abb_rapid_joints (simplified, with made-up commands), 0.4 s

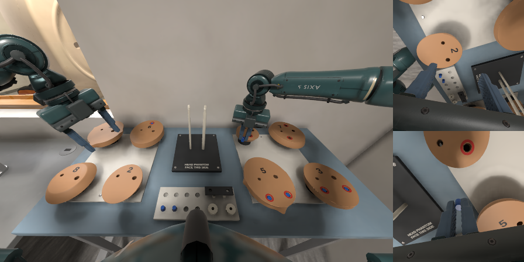R joints 110 38 -113 94 -75 79 -108, 490 -183 113, 0 0 -100, -34 -94 0, 10. L joints 115 70 -98 114 -65 90 -74, 385 264 207, 0 -26 -97, 86 -49 13, 70. Torso joints 330. Base. Head 0 40. Camera 114 0 459, 76 0 -64, 0 -100 0
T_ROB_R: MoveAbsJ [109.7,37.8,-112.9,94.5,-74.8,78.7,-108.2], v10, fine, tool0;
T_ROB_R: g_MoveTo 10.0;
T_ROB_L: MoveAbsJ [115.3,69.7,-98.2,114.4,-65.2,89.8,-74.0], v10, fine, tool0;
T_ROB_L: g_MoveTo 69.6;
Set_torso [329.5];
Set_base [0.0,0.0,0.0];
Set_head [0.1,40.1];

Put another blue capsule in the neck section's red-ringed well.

T_ROB_R: MoveAbsJ [106.1,37.1,-112.2,78.1,-74.8,80.9,-122.9], v300, fine, tool0;
T_ROB_R: g_MoveTo 0.0;
Set_base [-0.2,-0.1,0.0];
